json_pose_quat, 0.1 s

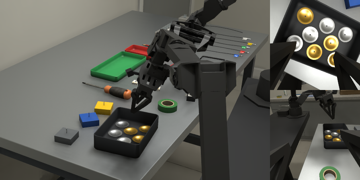R 336 -265 192, -10 98 -17, 97 13 20, 66. L 377 43 120, 34 3 -94, 21 -98 4, 50. Camera 0 1027 660, 33 -84 -43, -92 -38 3
{"right": {"position": [0.336, -0.265, 0.192], "rotation": [0.432, -0.453, -0.616, -0.478], "gripper": 0.066}, "left": {"position": [0.377, 0.043, 0.120], "rotation": [0.001, 0.979, 0.105, 0.174], "gripper": 0.050}}

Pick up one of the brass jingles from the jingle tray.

{"right": {"rotation": [0.432, -0.454, -0.616, -0.477]}, "left": {"position": [0.373, 0.013, 0.107], "rotation": [-0.009, 0.976, -0.010, 0.218], "gripper": 0.051}}
